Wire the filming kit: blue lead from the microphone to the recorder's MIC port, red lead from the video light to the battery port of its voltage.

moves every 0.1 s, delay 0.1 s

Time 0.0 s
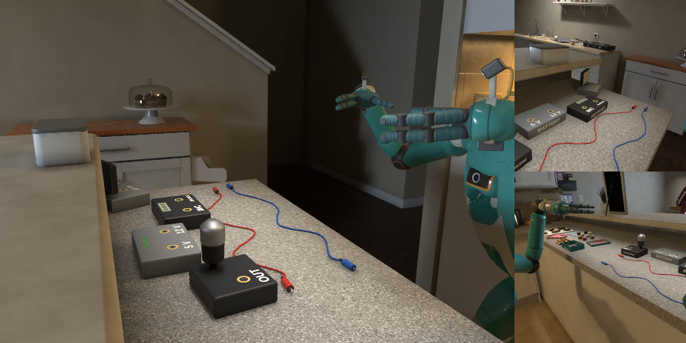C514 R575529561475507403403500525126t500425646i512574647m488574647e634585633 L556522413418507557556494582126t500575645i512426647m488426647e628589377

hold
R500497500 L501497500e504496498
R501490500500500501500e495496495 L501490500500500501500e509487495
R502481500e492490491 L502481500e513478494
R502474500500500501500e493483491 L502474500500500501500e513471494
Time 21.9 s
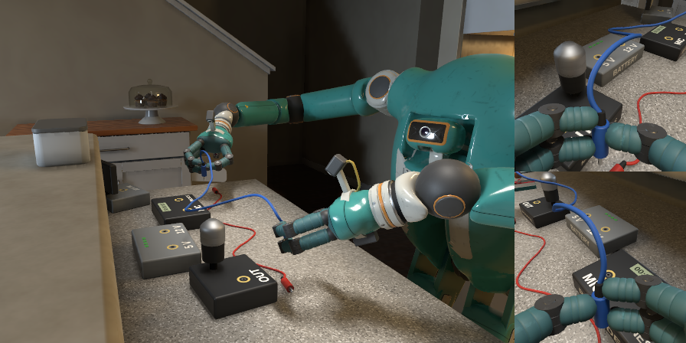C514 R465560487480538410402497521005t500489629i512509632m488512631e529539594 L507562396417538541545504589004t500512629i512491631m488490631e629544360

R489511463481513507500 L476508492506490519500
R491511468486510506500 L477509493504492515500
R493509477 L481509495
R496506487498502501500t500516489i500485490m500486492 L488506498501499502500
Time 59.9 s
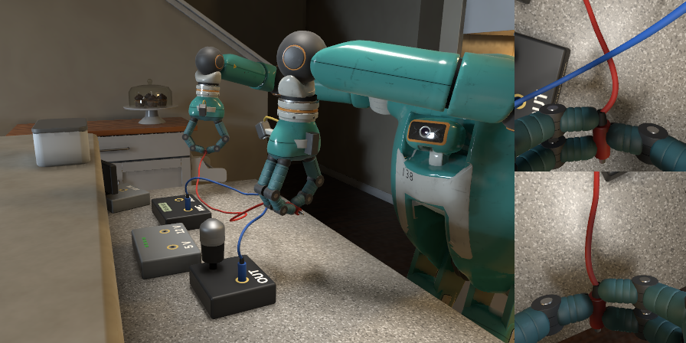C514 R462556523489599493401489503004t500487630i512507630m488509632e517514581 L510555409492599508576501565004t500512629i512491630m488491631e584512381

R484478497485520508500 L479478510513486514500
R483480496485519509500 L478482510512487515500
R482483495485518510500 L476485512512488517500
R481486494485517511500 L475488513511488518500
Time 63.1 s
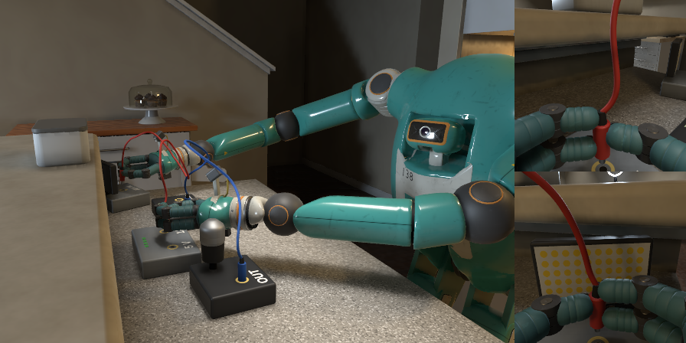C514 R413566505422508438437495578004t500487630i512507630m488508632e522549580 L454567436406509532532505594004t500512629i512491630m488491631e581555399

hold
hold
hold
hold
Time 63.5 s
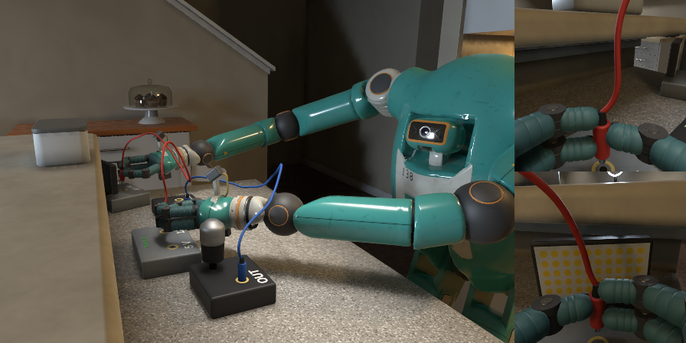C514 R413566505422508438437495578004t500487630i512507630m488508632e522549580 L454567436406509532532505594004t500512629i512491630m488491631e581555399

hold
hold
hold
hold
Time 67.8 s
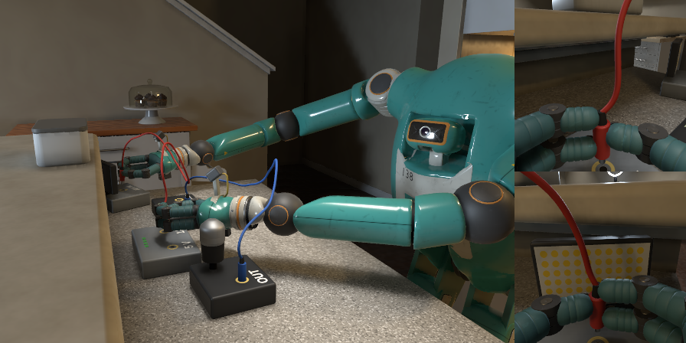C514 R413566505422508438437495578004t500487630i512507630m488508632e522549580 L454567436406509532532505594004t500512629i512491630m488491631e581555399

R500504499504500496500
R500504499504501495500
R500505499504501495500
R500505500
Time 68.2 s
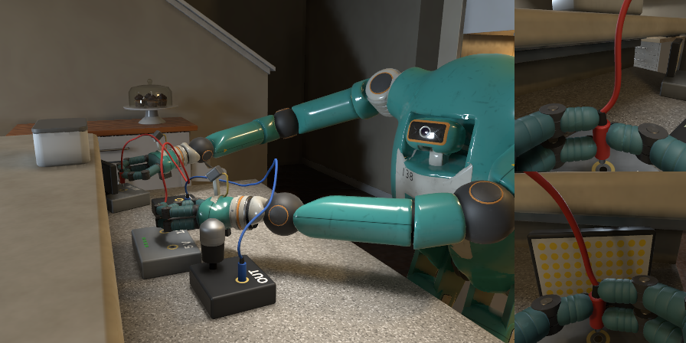C514 R413568505422515439438495578004t500487630i512507630m488508632e521547580 L454567436406509532532505594004t500512629i512491630m488491631e581555399

R500505500501500499500
R500507500
R500506500
hold
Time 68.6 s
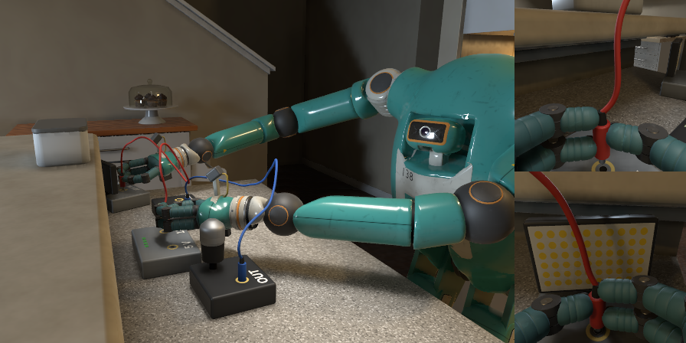C514 R413570504422517439438495578004t500487630i512507630m488509632e521546580 L454567436406509532532505594004t500512629i512491630m488491631e581555399

R500503500
hold
hold
hold
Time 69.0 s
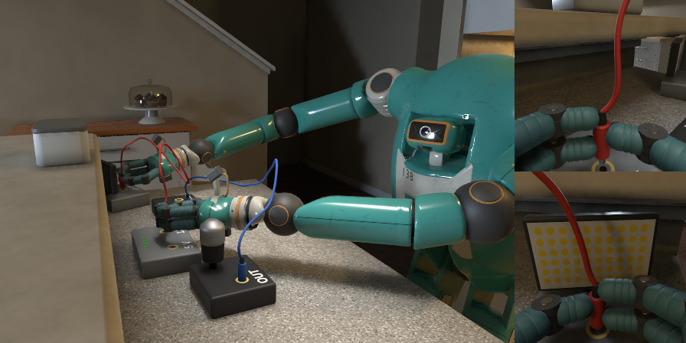C514 R413570504422517439438495578004t500487630i512507630m488509632e521546579 L454567436406509532532505594004t500512629i512491630m488491631e582555399

hold
hold
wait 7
R500504500
R500508500
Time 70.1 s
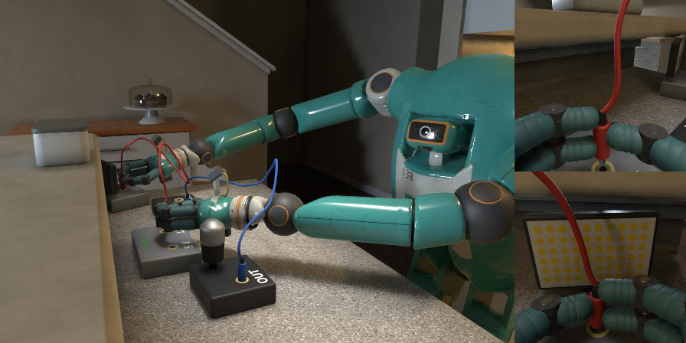C514 R413570505422518439438495578004t500487630i512507630m488509632e521546579 L454567436406509532532505594004t500512629i512491630m488491631e581555399

R500511500
R500514500
R500516500
R500517500
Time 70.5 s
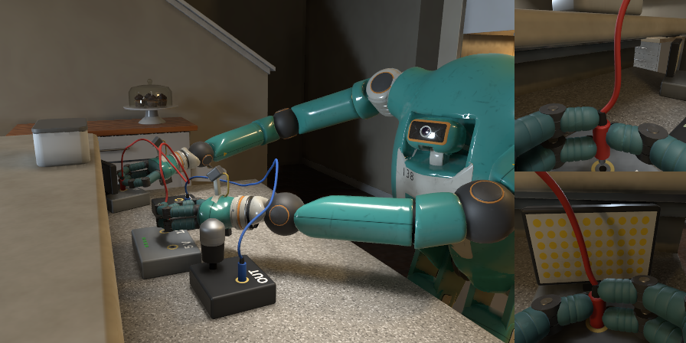C514 R413572504422516439438495578004t500487630i512507630m488509632e521547579 L454567436406509532532505594004t500512629i512491630m488491631e582555399

hold
hold
hold
hold
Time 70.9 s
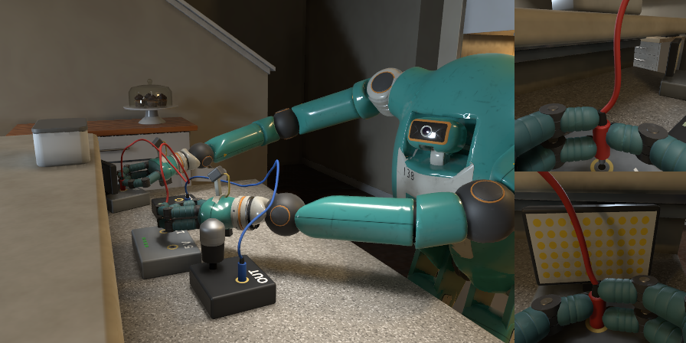C514 R413572504422515439438495578004t500487630i512507630m488509632e520547578 L455567436406509532532505594004t500512629i512491630m488491631e582555399

hold
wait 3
R500511500
R500504500
R500500500
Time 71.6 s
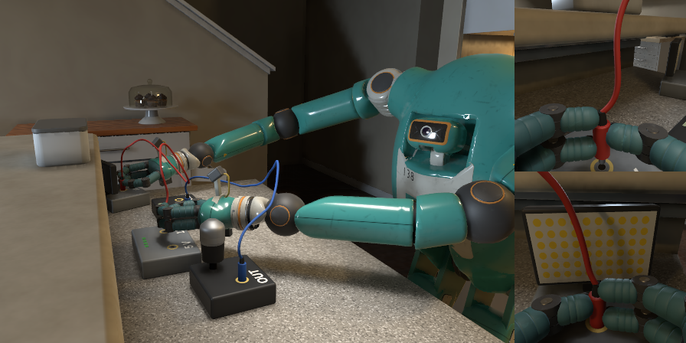C514 R413572504422516439438495578004t500487630i512507630m488509632e520547579 L455567436406509532532505594004t500512629i512491630m488491631e582555399

R500498500
R500499500
R500501500
hold
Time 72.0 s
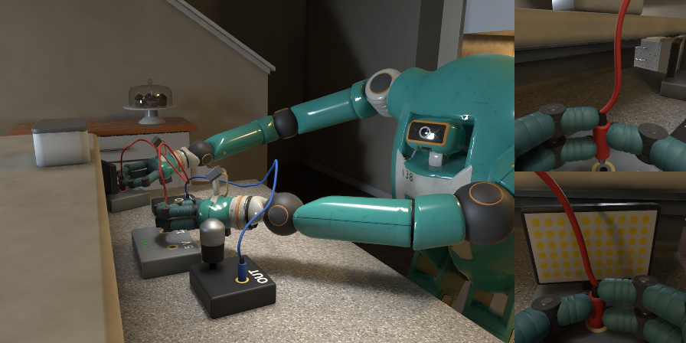C514 R413572505422518440438495578004t500487630i512507630m488509632e521547579 L454567436406509532532505594004t500512629i512491630m488491631e581555398

hold
hold
hold
hold
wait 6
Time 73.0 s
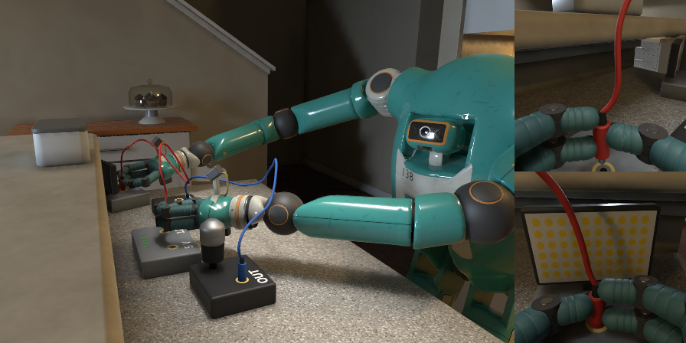C514 R413572505422517439438495578004t500487630i512507630m488509632e521547579 L454567436406509532532505594004t500512629i512491630m488491631e581555399

hold
L498505502499500500500
L497508503498500499500
L498508503
L499507501
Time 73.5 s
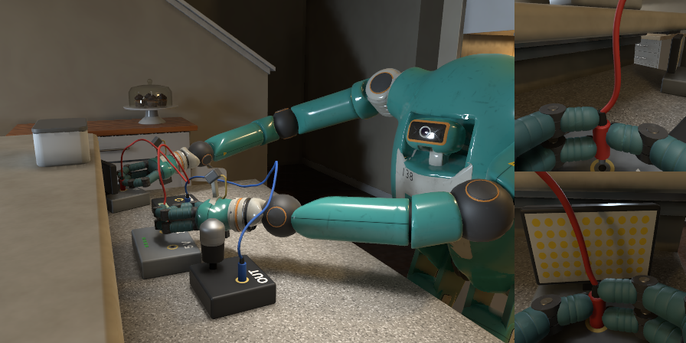C514 R413572505422517439438495578004t500487630i512507630m488509632e521547579 L453569437406510532533506594004t500512629i512491630m488491631e581555400

L500508500
L500507500
hold
hold
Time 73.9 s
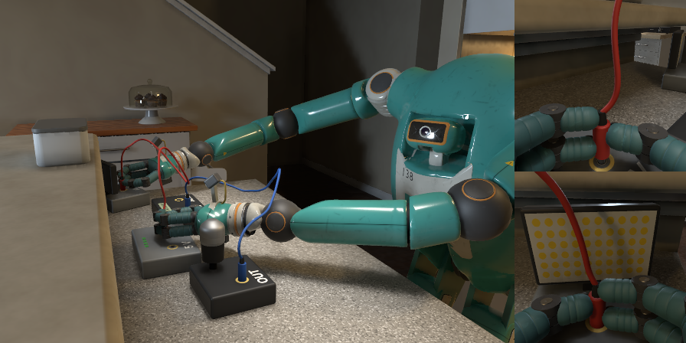C514 R413572505422517439438495578004t500487630i512507630m488509632e521547579 L453571437406510532533506594004t500512629i512491630m488491631e580555401

hold
L501508500
L501511500
L500514500
L500516500
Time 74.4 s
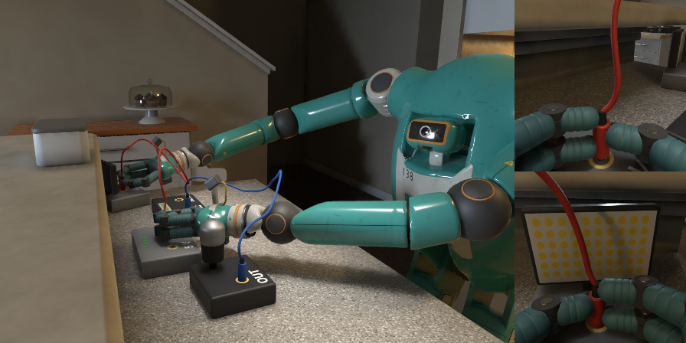C514 R413572505422517439438495578004t500487630i512507630m488509632e520546579 L453572437406509532533506594004t500512629i512491630m488491631e580555401

L501519499
L501519499
L500518500499499498500
hold
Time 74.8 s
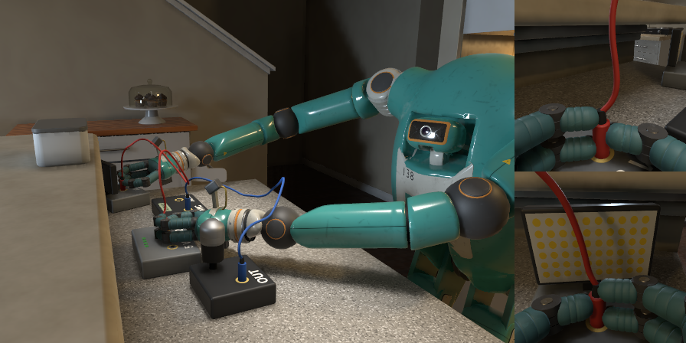C514 R413572505422517440438495578004t500487630i512507630m488509632e520546579 L453573437406508532533506594004t500512629i512491631m488491631e580554402

hold
L501518499
L501517499
L501512499
L500507499
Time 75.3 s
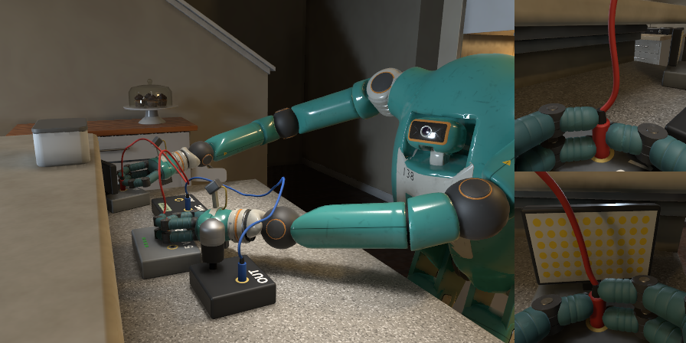C514 R413572505422517440438495578004t500487630i512507630m488509632e520547579 L453573437406508532532507594004t500512629i512491631m488491631e580555402

L500503500
L500501500
L500502500
L500504500
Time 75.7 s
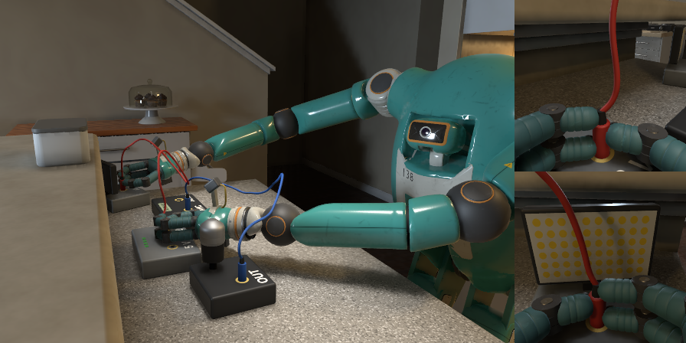C514 R413572505422517439438495578004t500487630i512507630m488509632e521547579 L453573437406510531532507594004t500512629i512491631m488491631e580556401

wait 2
R500502500
L500500500500500500500
hold
Lt500482488i500515491m500517490
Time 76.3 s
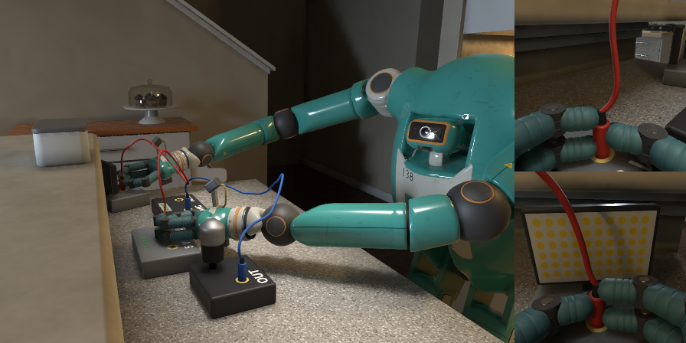C514 R413572505422517439438495578004t500487630i512507630m488509632e521547579 L453573437406510531532507594004t500512629i512491631m488491631e580556401

hold
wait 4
Rt500519486i500486491
R500501500t500513491i500493494m500490492 L500503500t500489493i500508494m500509494
Rt500500497i500506499m500503497 L501504500t500501499i500496498m500497498
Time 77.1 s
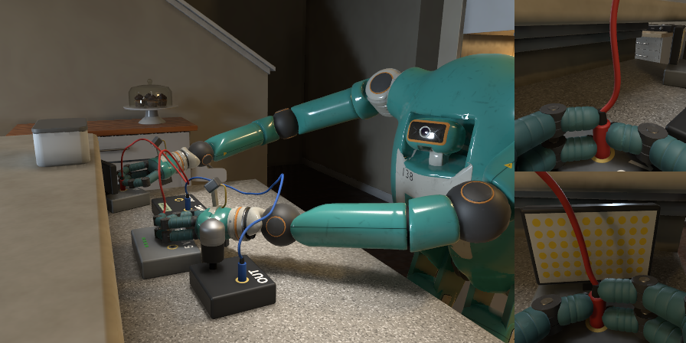C514 R413572505422517439438495578004t500487630i512507630m488509632e521547579 L453573437406510531532507594004t500512629i512492631m488491631e580556401

Rt500492500i500514500m500512498 Lt500509500i500488499m500489499
Rt500490501i500515501m500513499 Lt500511501i500487500m500488500
Rt500490501i500511501 L500504500t500510501i500489501m500489501
Rt500496500i500504501m500505501 Lt500504500i500496501m500494501
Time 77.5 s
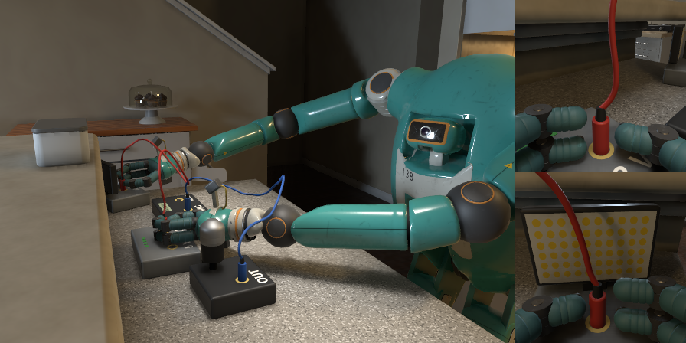C514 R413572505422517440438495578022t500480630i512519630m488519630e521547579 L453573437406510531532507594022t500520630i512481630m488482630e580556401

Rm500501500
Lt500499500m500497500
Rt500501500
hold
L500501499m500498501
Lm500499501
R500500499
R502499501 L501500499m500499501
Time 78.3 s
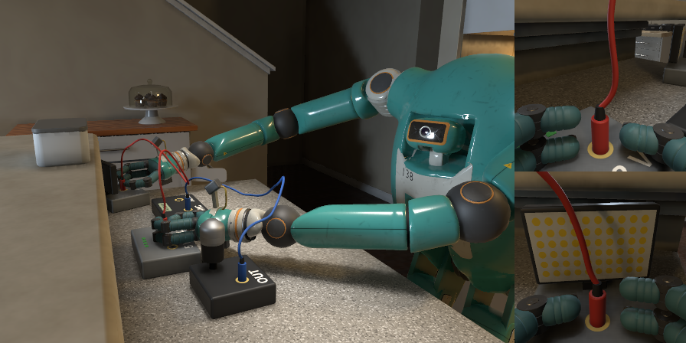C514 R413572505422518439438495578026t500478630i512521631m488521630e521547579 L453574437406510531532507594026t500522630i512479631m488478630e580556402

R508496507 L505498498
R516490514501500499500 L510495497499500500500m500499501
R526482521506501495500 L513492496492501503500
R532475526512502490500 L514490496483502506500m500501500
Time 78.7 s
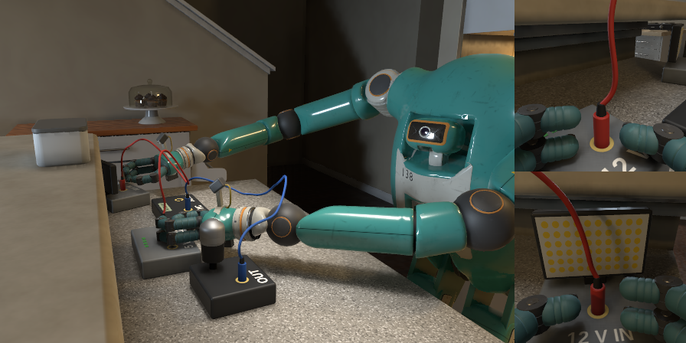C514 R418569509423520440438495578026t500478630i512521631m488521630e524548584 L456572436406510531532509594027t500522630i512479631m488478631e583558400

R531472523517504486500 L513491497472503509500
R526473518519505483500 L512492496463504512500e511505490
R521475514520505482500 L511493496457505514500e510506492
R518475513521505482500 L510494496453506515500e510505492
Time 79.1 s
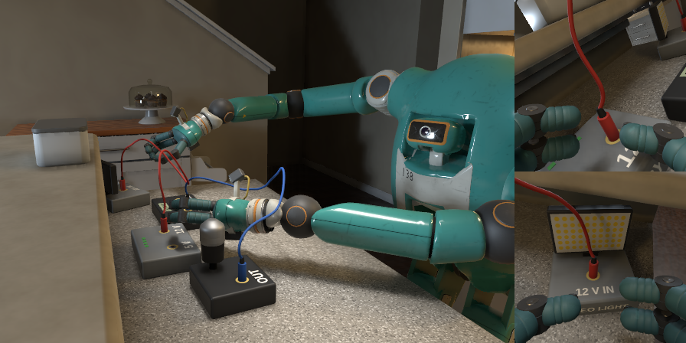C514 R430558519426549454442488580026t500478630i512521631m488521630e529533596 L462568434405510531531555578026t500522630i512479631m488478631e588561395

R516474512522505481500 L510494497451506516500e508502491
R516475512521505481500 L510496497450506516500e507497488
R517477512520505483500 L510498497451506515500
R516482513518504485500 L510499496454506514500
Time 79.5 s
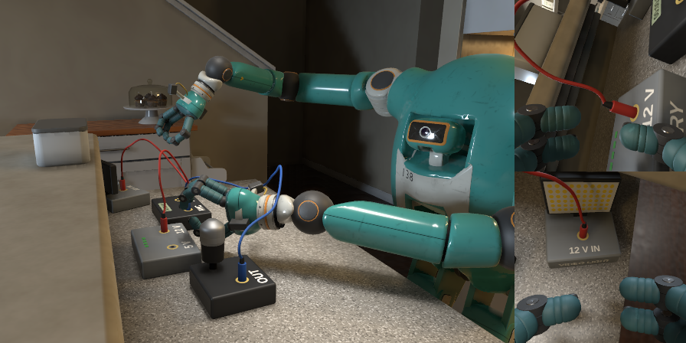C514 R438548525441578479444479580026t500478630i512521631m488521630e523519591 L466566432406511531516597516026t500522630i512479631m488478631e592562391

R514488511513503489500 L511501496461505511500
R511494509507502494500 L512502497468504507500
R506499505503501497500 L514501499477503503500
L514501499486502500500
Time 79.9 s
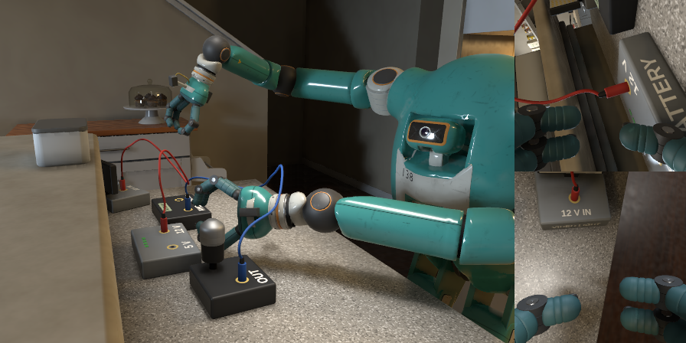C514 R444543529452587494444474579026t500478630i512521631m488521630e520515586 L471566431406514531501592462026t500522630i512479631m488478631e595558384

L508502500494501499500
L502501500
hold
hold
L504500503510499496500
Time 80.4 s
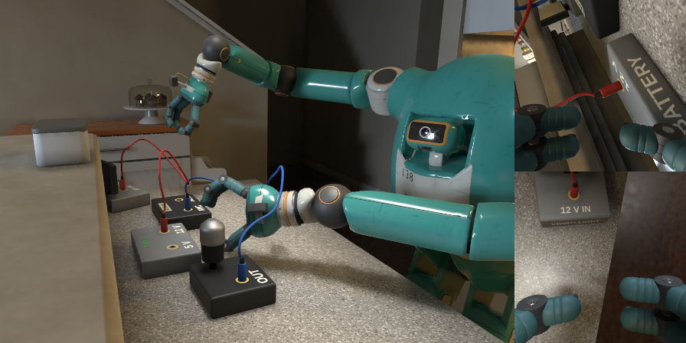C514 R444543529452588495444474579026t500478630i512521631m488521630e519514586 L474567431406517531501589454026t500522630i512479631m488478631e596555381

L508500507520497493500
R500500500 L512500509523495492500
L514500509523495492500
L517501506517497493500
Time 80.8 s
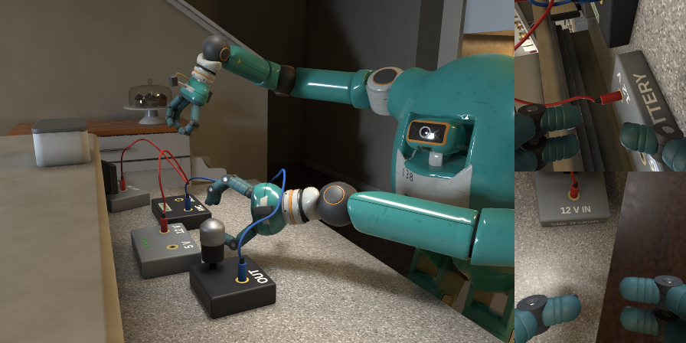C514 R444543529452588495444474579026t500478630i512521631m488521630e519515586 L477567433407518531510596476026t500522630i512479631m488478631e599559381

L520501503510498495500
L523501499505499497500
L525501496501500498500
L526500494500500498500
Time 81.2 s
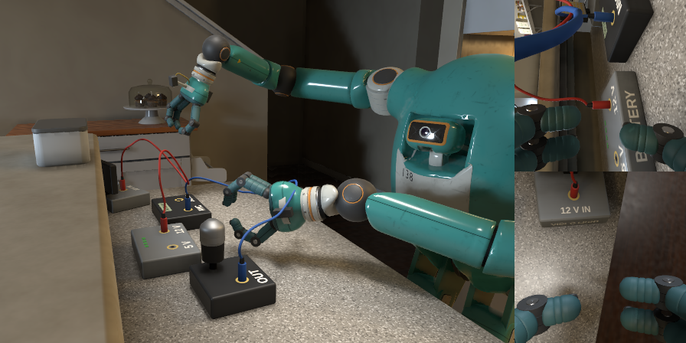C514 R444543529452588495444474579026t500478630i512521631m488521630e519514586 L486567435407520531519598494026t500522630i512479631m488478631e606565380

L527500492499500498500
L526500491499500497500
L525499490499500497500
L524498490499500497500
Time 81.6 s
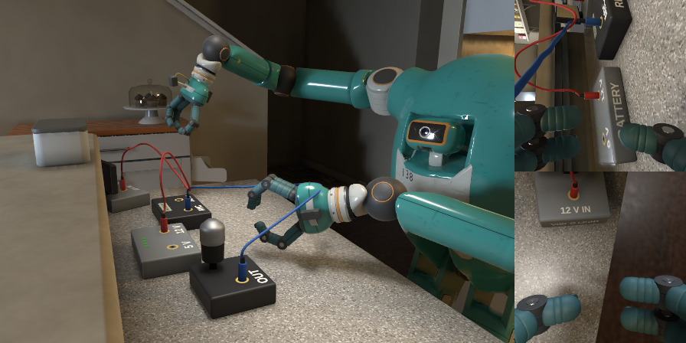C514 R444544529452588495444474579026t500478630i512521631m488521630e519515586 L498568431408525531524597493026t500522630i512479631m488478631e617563373

L521498491499500498500
L513498495499500499500
hold
hold
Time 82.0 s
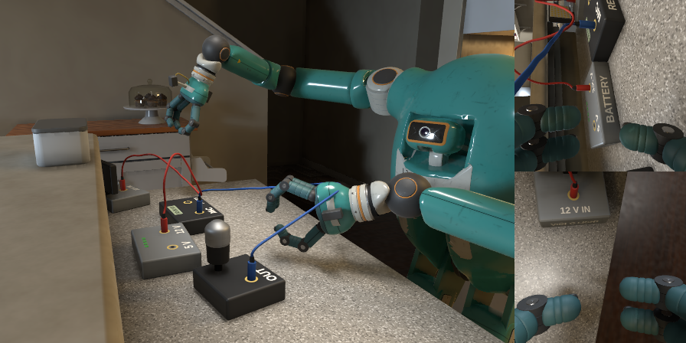C514 R444543529452588495444474579026t500478630i512521631m488521630e520514586 L505567427409528531527596492026t500522630i512479631m488478631e621560369

hold
L500500501
hold
L499500501499499500500
L494500501499498497500
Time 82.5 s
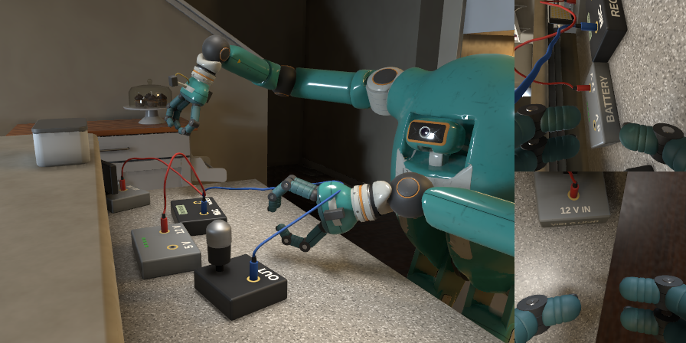C514 R444543529452588495444474579026t500478630i512521631m488521630e519514586 L505567427409528532527596492026t500522630i512479631m488478631e621560369

L490501502499498494500
L493504501498498490500
L499507498496497485500
L507508495495496480500
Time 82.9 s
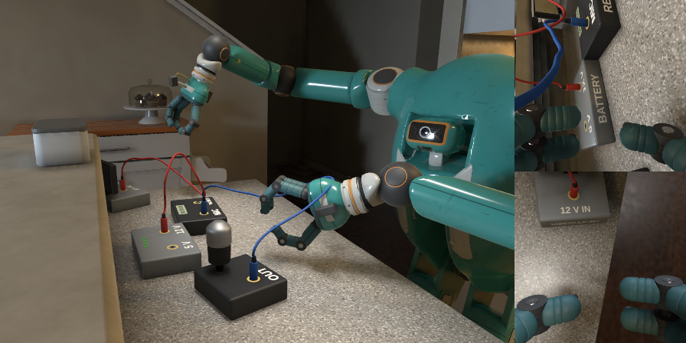C514 R444543529452588495444474579026t500478630i512521631m488521630e519514586 L503569428412539529538592490026t500522630i512479631m488478631e616556369

L514509494495495477500e485474496
L519511494495495475500
L523511494495496474500
L526511492495495473500
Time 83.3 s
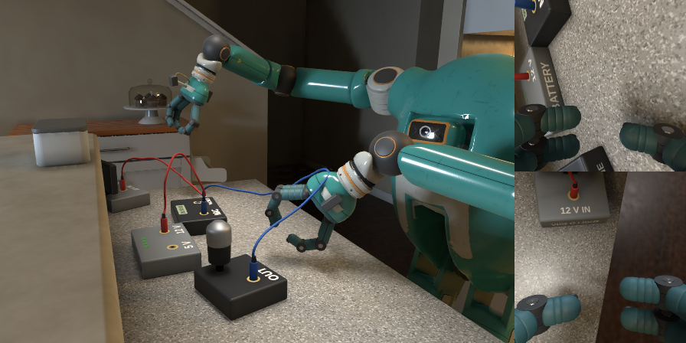C514 R444543529452588495444474579026t500478630i512521631m488521630e520514586 L510574425430568519567573488026t500522630i512479631m488478631e609545367

L528509492495495473500
L530507492495495473500
L530505493495495473500
L530503494495496474500
